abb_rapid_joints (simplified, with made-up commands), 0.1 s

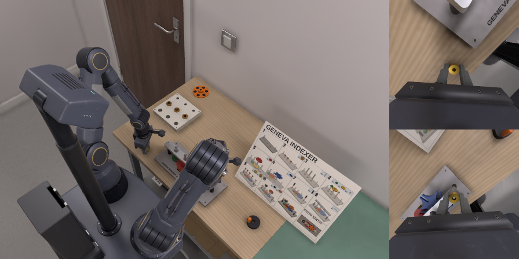R joints -20 28 -6 119 -26 41 75, 380 -136 110, 1 0 -100, -64 -77 0, 25. L joints 15 33 9 134 -69 27 -2, 315 227 15, 0 0 -100, -86 -51 0, 26. Torso joints 518. Base. Camera -132 -559 1292, 43 44 -79, 72 -69 0
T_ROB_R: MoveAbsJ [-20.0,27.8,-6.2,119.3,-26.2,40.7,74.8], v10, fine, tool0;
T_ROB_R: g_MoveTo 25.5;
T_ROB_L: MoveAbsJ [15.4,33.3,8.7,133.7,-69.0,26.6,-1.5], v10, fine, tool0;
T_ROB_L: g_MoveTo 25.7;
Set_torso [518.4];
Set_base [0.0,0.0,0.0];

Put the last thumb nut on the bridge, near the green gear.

T_ROB_R: MoveAbsJ [-20.0,27.8,-6.2,119.3,-26.1,40.8,74.8], v10, fine, tool0;
T_ROB_R: g_MoveTo 0.8;
T_ROB_L: MoveAbsJ [15.3,33.4,8.5,133.9,-69.5,26.3,-1.1], v10, fine, tool0;
T_ROB_L: g_MoveTo 0.0;
Set_base [0.0,-0.1,0.0];
